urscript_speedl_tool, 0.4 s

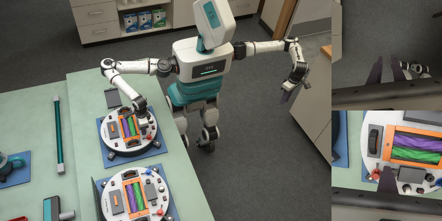R -139 1330 946, 1 100 -1, -29 1 96, 0. L 691 1233 1101, 0 100 0, -80 0 -61, 25. Base. Camera 1440, -1 77 64, 100 1 0

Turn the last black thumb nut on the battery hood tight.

speedl(in_tool([0.027, 0.049, -0.009, 0.00, 0.00, 0.00]), a=5) # right
rq_move(255) # right
speedl(in_tool([0.000, 0.000, 0.000, 0.00, 0.00, 0.00]), a=5) # left
rq_move(205) # left
set_base([0.000, 0.000, 0.000])
